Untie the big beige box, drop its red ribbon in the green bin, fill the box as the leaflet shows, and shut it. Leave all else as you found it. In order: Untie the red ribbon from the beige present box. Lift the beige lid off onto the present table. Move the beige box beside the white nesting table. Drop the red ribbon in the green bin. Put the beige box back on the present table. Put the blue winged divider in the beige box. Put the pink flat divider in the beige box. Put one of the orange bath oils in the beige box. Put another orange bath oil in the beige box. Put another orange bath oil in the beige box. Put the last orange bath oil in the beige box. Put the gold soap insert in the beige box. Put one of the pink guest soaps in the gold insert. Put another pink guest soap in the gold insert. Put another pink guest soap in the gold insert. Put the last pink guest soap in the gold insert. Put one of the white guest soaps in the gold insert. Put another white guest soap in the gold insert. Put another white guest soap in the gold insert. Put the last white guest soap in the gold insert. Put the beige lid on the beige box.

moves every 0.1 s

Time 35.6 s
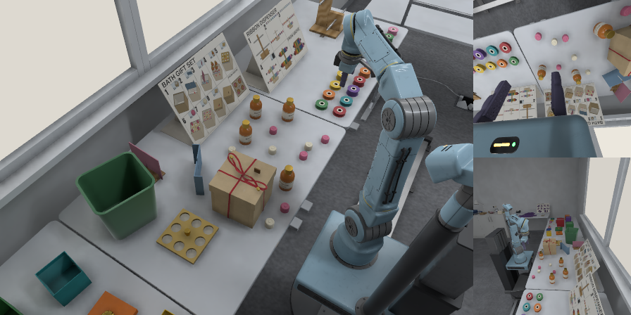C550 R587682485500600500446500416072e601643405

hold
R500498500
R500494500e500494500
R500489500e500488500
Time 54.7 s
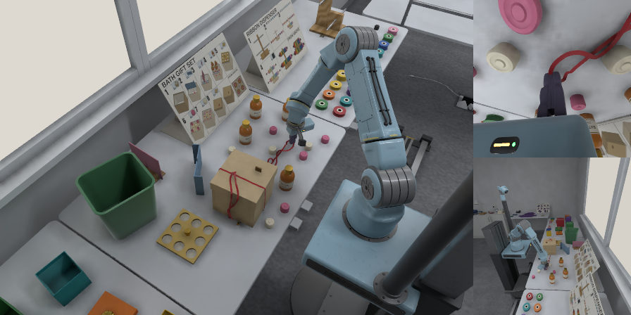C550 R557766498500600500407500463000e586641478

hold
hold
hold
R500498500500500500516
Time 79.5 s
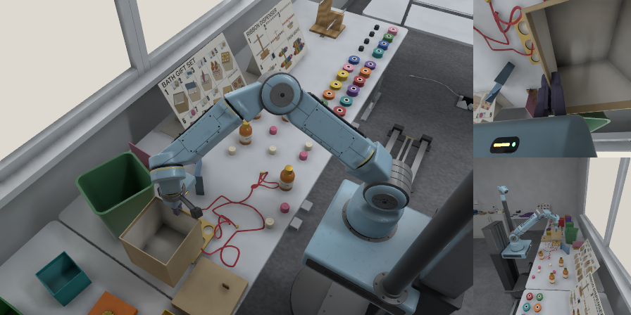C550 R456723386501600500449501414002e524637420

R464504465
R468512470
R480523481
R492531492
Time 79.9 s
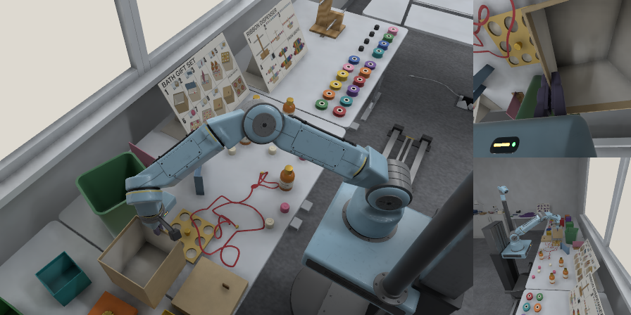C550 R444730375502600500449501414002e514649408

R499525500e493515504
R500516501
R500509501
R500507500
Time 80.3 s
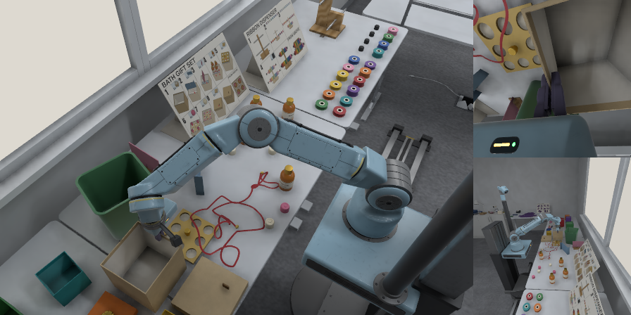C550 R444737376501600500449500414002e512654409

R500504500
hold
hold
R501501500500500500510
R501501500500500500508
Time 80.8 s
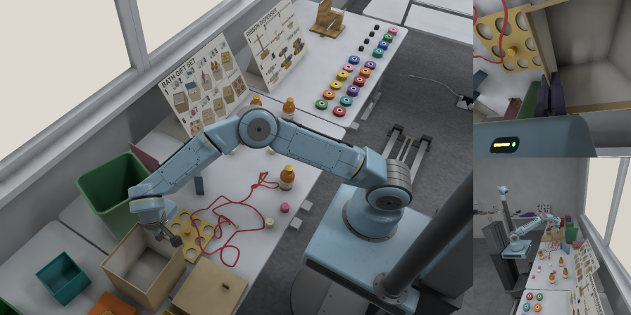C550 R444738376501600499449500414002e511654409

hold
hold
R499499499
R499494498
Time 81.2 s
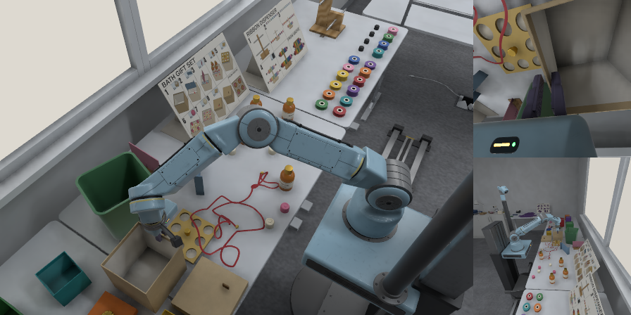C550 R444738376501600499449500414014e511654409

R498486497
R499471498
R501459500500500500508
R509459508500499500500
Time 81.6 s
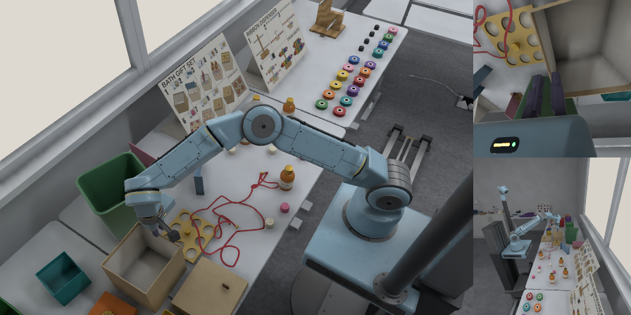C550 R444726375501600499449500414014e514649407

R517469516500497500500
R526492524500495500500e519478526
R532513530500492500500e518484533
R533525532500492500500e517489532
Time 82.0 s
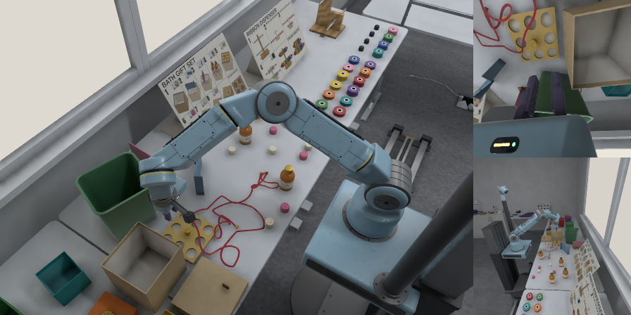C550 R455722384501600499456500410022e522639417

R533526531500493500500e516492529
R534527530500493500500e515495528
R532526531500493500500e514496526
R533527531501492500500e513497524
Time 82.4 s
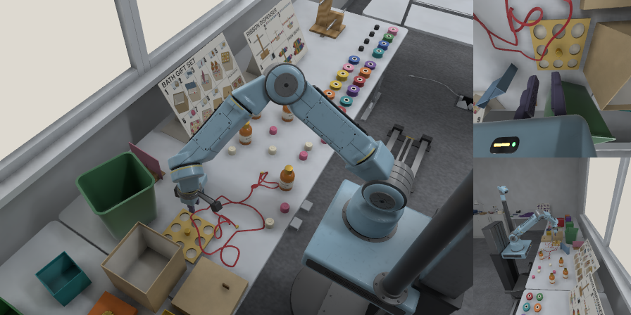C550 R469733398501600499466500406022e529636429

R534527531501492500500e513499523
R533526531500493500500
R533527531500493500500
R533527531500493500500
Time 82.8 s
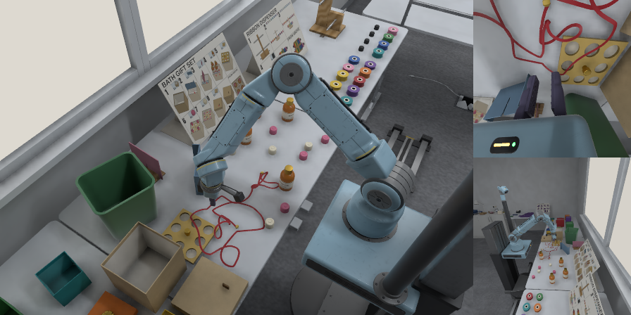C550 R484745411500600500477500403022e534636439

R532526530500493500500
R531526530500493500500e509505519
R529525526500494500500e507507517
R519522517501496500500e501508510
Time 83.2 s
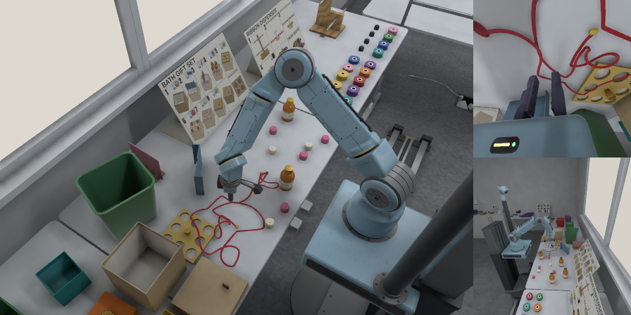C550 R496755423500600499486500401022e538638447

R508517507
R501510501500500500500
hold
R500500501
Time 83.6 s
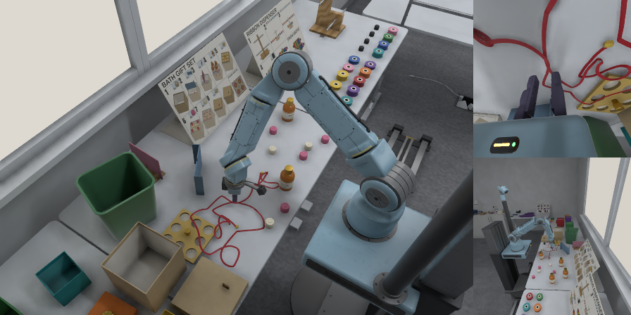C550 R500761426500600500489500401022e537641448

hold
hold
R501506500
R502512500
R501517500
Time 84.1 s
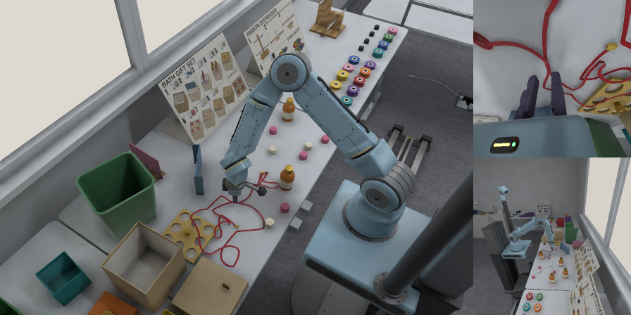C550 R500764426500600500488500401022e536642448

R501518500
R500515500
R500509499
hold
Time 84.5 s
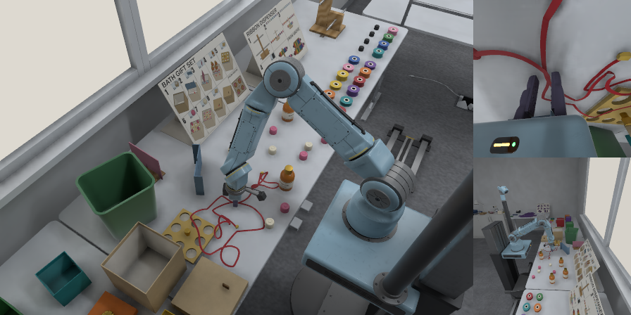C550 R500770426500600500488500401022e532647448

R500501500
R500501500500500500478
hold
hold
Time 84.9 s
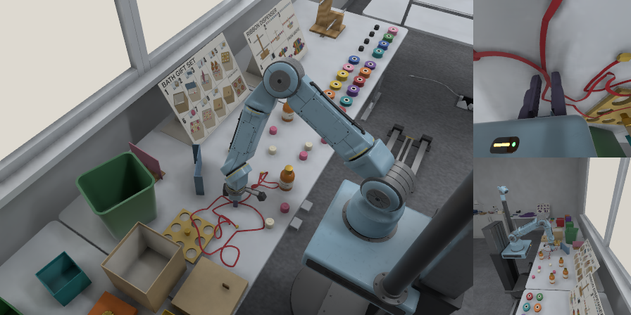C550 R500770426500600500488500401012e532647448

hold
hold
hold
R500500500
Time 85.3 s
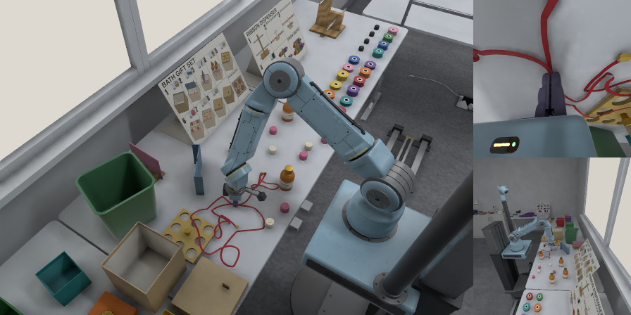C550 R500770426500600500488500401000e532647448

R500496500
R500491500
R500488500
R500489500
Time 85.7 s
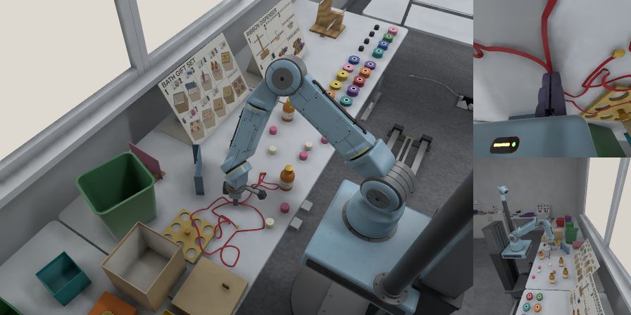C550 R500767426500600500488500401000e534644448

R500494500
R500498500
hold
hold
hold
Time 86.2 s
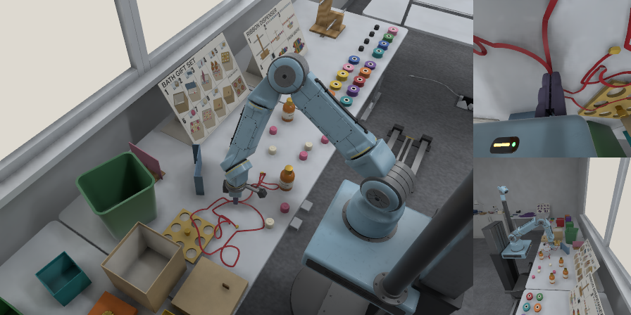C550 R500765426500600500488500401000e535643448

R500495500
R500490500
R500485501
R500483500
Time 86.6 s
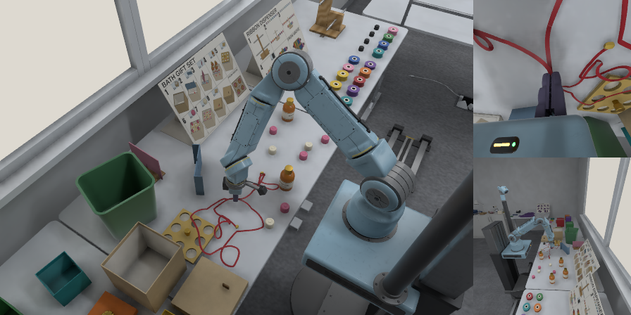C550 R500760426500600500488500401000e537640448

R500479500
R500475501e515485502
R500471501500500501500e518483502
R500467501e521480500
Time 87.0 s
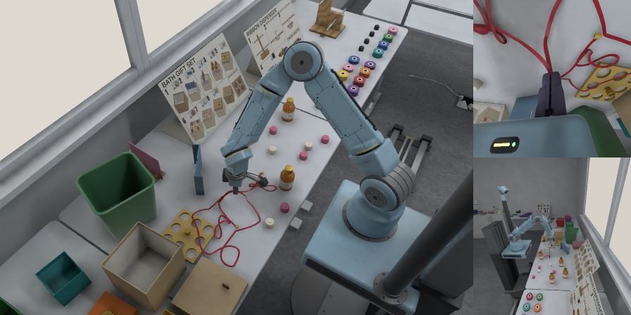C550 R500749426499600500488500401000e543633448

R500462500e523478497
R499458501501500501500e525477496
R499455502e527476494
R499451502500500501500e530475492
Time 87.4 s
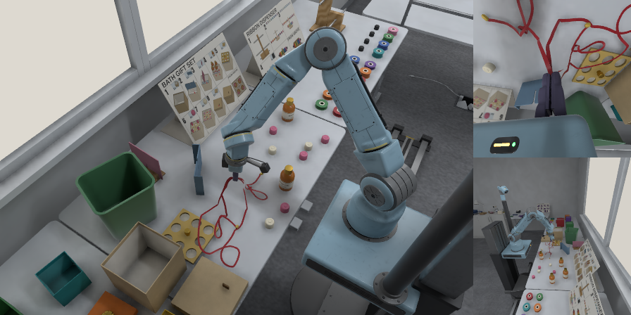C550 R500730427498600501488501401000e555623446

R499449501500500501500e530476490
R498446502500500501500e530477488
R498445502500500501500e530477486
R499445502500500502500e528479484
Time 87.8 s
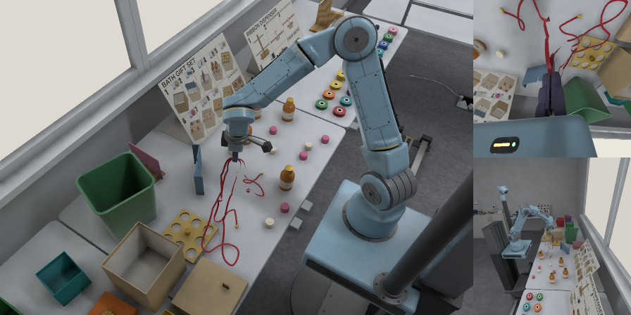C550 R499706427496600501488501401000e568612440

R499445502501500502500e526481482
R499445502501500502500
R498445502501500503500
R497445503501500504500
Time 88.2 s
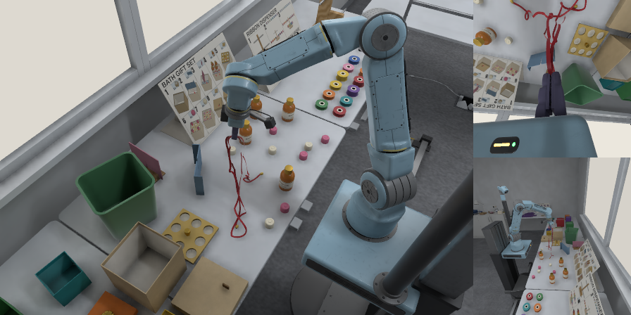C550 R499682428491600503488502401000e579604431

R498445502501500504500
R498445502502500505500e518490481
R498445502502500506500
R498445503502500507500
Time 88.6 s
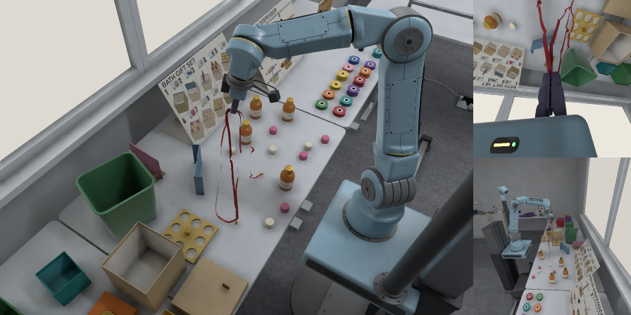C550 R498657429483598506488504401000e587599422

R498446502503500508500
R498445502503500509500
R497445502503500510500
R495446501504500512500e508496482
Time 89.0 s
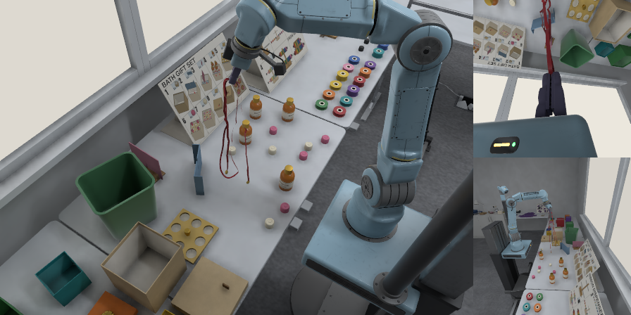C550 R497633430469594510487507401000e592596411

R493447500505500513500e506497485
R491449501505499513500e503498487
R488453500505498514500e500499491
R485455499506498515500e500500497
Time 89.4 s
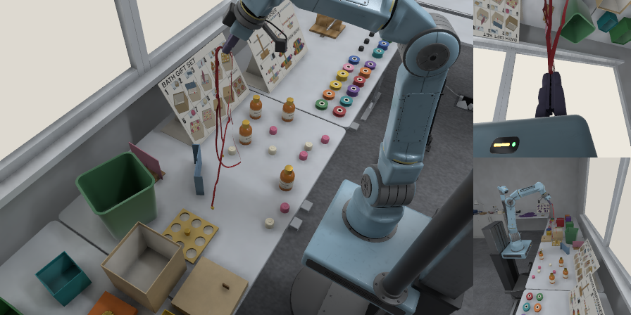C550 R493612429451585517487512402000e593595406

R482458499507498516500
R478462498507498516500
R474467497508497516500
R471471497508497516500
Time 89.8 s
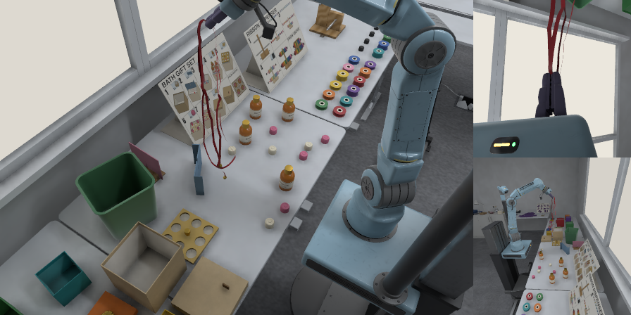C550 R483596428432569523488520403000e591596408

R468474496509497516500
R464478495509496516500
R460482494510495516500
R458486494510495515500
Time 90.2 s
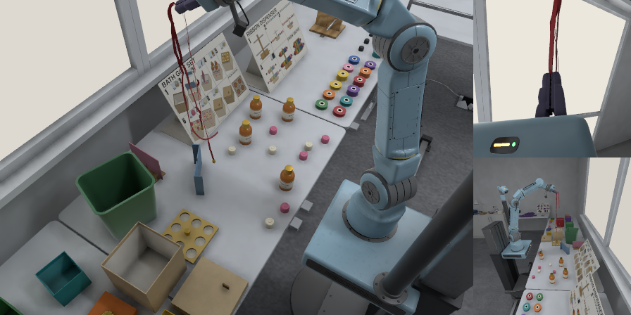C550 R467587426417548527488531406000e584598413

R456490493511495515500
R454493493511494516500
R453494492511494516500
R453495492511495516500
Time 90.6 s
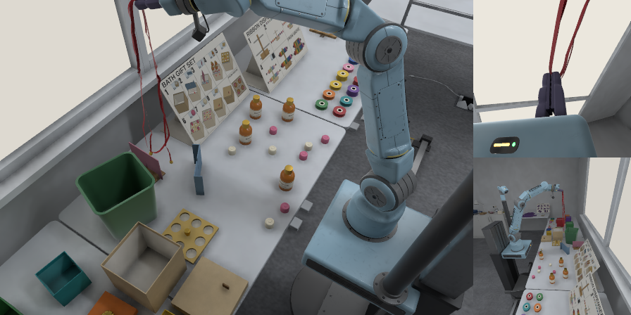C550 R448583423406524526487543411000e572602417

R453496491511495515500e465515506
R455497491510494514500
R458498493509495513500
R462498491509495513500
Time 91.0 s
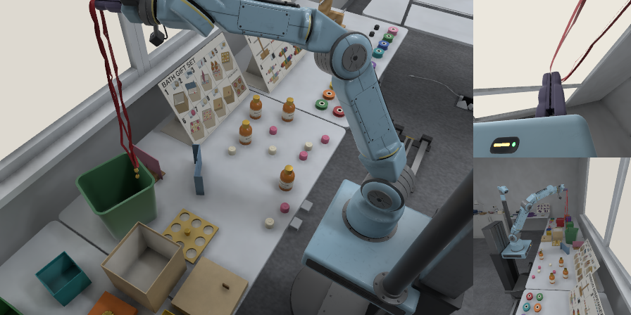C550 R431582420402504521484552416000e557608418

R466498491509496511500
R469499494508496510500
R472499495506497509500
R476499495505497508500
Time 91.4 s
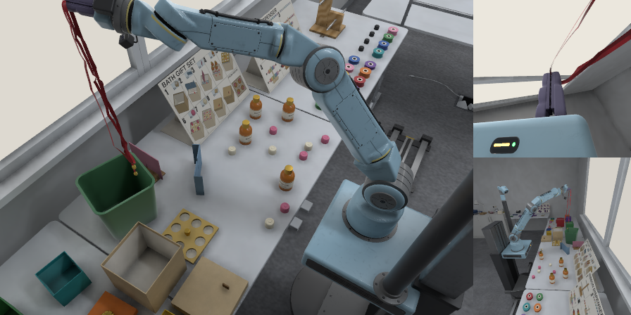C550 R416581416402486514480560422000e544616416

R480499495505498506500
R484500497504498505500
R487500498503498504500
R490499499502499503500
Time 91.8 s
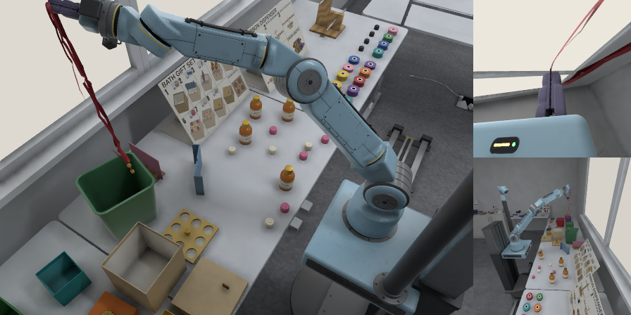C550 R410581415403479510478563425000e536623414

R494499499
R497500499500500501500
hold
hold
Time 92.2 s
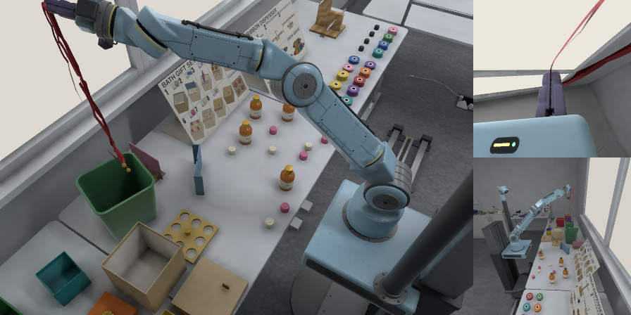C550 R409580414403478510478562425000e533625413

hold
hold
R500509500500500498500
R500520500500500496500
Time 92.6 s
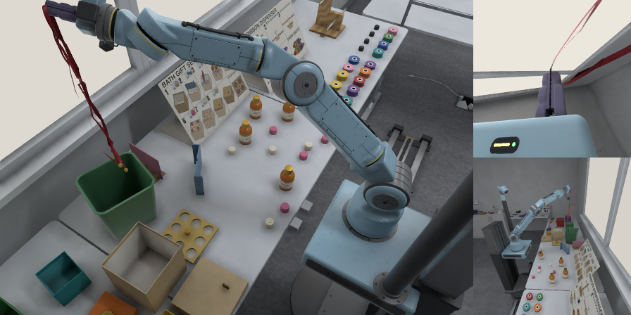C550 R409583414403480510479563425000e534624414

R500536500499500492500
R500549500499500489500e513493515
R500556500499500488500
R500559500499500487500
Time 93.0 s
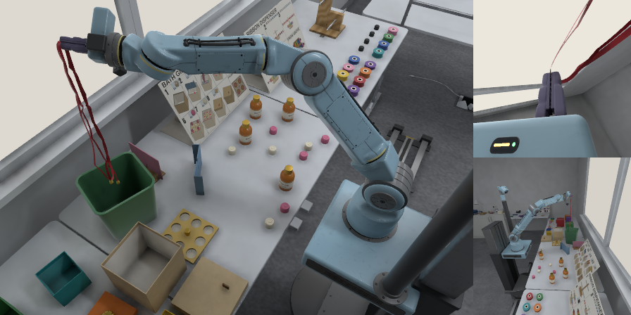C550 R409604415401495511489564424000e539621419

R500559499499500487500
R500560500499500487500
R500561501498500484500
R500559500498500482500
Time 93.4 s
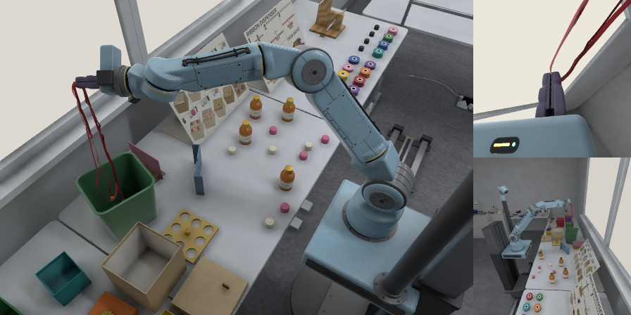C550 R409630415402517511503563422000e540621422

R500560499498499481500
R500561500498500481500e488514510
R500559500498500481500
R500558499498500481500
